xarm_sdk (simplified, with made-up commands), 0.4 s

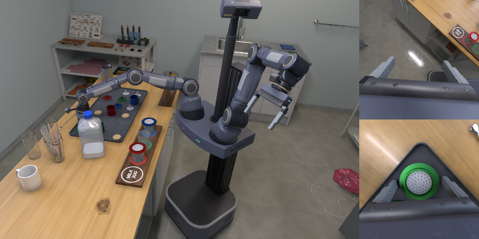R 676 -428 20, 14 1 -99, 6 -100 0, 105. L 274 457 470, 56 -4 -83, -8 -100 0, 110. Base. Camera 1010 888 992, -52 -63 -57, -80 60 6
right.set_servo_cartesian([675.8, -427.7, 20.3, 180.0, -8.0, 3.6])
right.set_gripper_position(809)
left.set_servo_cartesian([273.7, 457.4, 469.9, -179.7, -34.0, -4.8])
left.set_gripper_position(850)
base.move(0.0, 0.0, 0.0)

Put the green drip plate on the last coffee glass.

right.set_servo_cartesian([675.7, -427.6, 20.4, 180.0, -8.0, 3.6])
right.set_gripper_position(662)
left.set_servo_cartesian([273.7, 457.3, 470.0, -179.8, -34.0, -4.8])
